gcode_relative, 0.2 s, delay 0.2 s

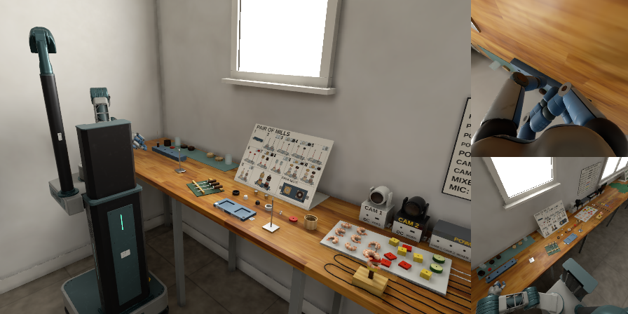R 359 -452 929, -36 -65 -67, 87 -50 2, 21, tips 0 -20 157, -23 0 98, 0 20 157, 14 0 132. Base. Camera -1471 504 1558, 66 -67 -33, -71 -71 2

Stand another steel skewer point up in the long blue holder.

G91 G1 X-46.5 Y9.4 Z0.3 A3.1 B-2.9 C-9.6 S21.4
